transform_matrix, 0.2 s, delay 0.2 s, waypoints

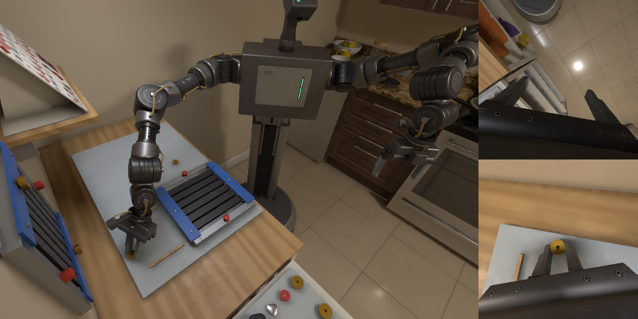R 734 -461 879, 46 -19 -87, -38 -93 0, 25. L 517 345 1119, 0 0 -100, 0 100 0, 110. Base. Camera 1080 -122 1621, -75 -3 -66, -8 100 4
right matrix: 0.803 -0.377 0.461 0.734 -0.326 -0.926 -0.189 -0.461 0.499 0.001 -0.867 0.879; gripper: 0.025
left matrix: -1.000 0.000 -0.001 0.517 0.000 1.000 0.000 0.345 0.001 0.000 -1.000 1.119; gripper: 0.110
base: 0.000 0.000 0.000

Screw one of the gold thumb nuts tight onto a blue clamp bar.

right matrix: 0.807 -0.377 0.454 0.734 -0.327 -0.926 -0.187 -0.461 0.492 0.003 -0.871 0.894; gripper: 0.019
base: 0.000 0.000 0.001
